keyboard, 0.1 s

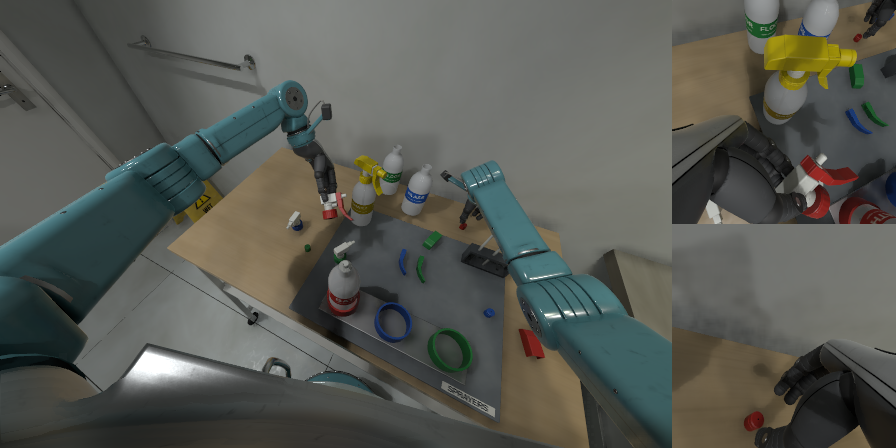R 409 521 439, 0 100 0, 91 0 42, 38, tips 16 20 124, 21 73 125, 4 73 125. L -20 390 392, 16 58 -80, -36 -72 -59, 13, tips 15 -31 124, 21 -59 125, 4 -58 125. Base. Camera 1397, 0 78 62, 100 0 0

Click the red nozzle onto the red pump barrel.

R> f10 x7 thumb -1 2 0 index 0 -3 0 middle 0 -3 0 L> x13 thumb 0 -1 0
